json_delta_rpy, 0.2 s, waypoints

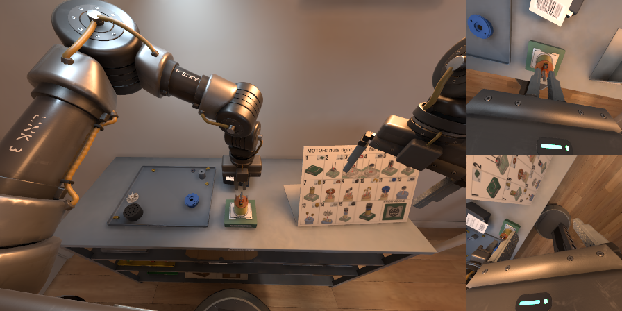R 359 -268 340, 0 0 -100, -64 -77 0, 110. L 447 18 166, 0 0 -100, 11 -99 0, 15. Base. Camera 133 8 590, 73 8 -67, 11 -99 0

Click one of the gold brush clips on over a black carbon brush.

{"right": {"position": {"x": 0.4, "y": 0.4, "z": 0.0}}, "left": {"position": {"x": -4.6, "y": 27.6, "z": 10.0}, "rotation": {"roll": 0.0, "pitch": 0.0, "yaw": 5.2}}}
